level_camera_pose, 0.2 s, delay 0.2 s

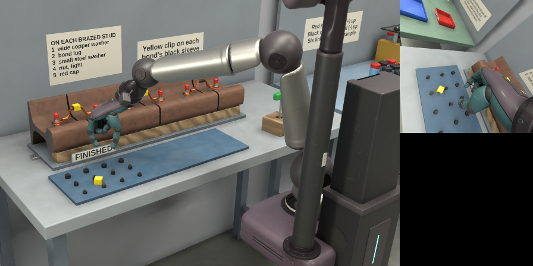R -232 632 1305, 0 100 1, -99 0 17, 19, tips 15 23 124, 15 71 126, 7 43 74, -10 40 66, -21 39 60. Base. Camera 1539, 2 41 91, 100 -4 0
R442658576500600501401500517019t500500500i500500500m500500500r500500500l500500500 B500500500

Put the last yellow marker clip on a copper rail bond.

R439666564500600500400500505018
